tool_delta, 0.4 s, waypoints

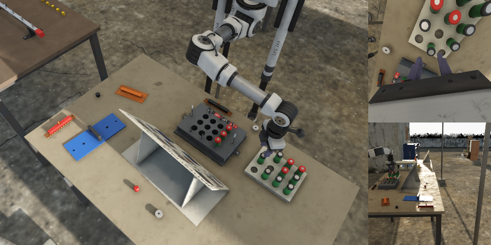R 342 929 552, 0 100 1, 9 1 -100, 38. Base. Camera 1839, 3 81 58, 100 -3 0

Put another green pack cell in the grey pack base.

R502505549499500500500 B500500500
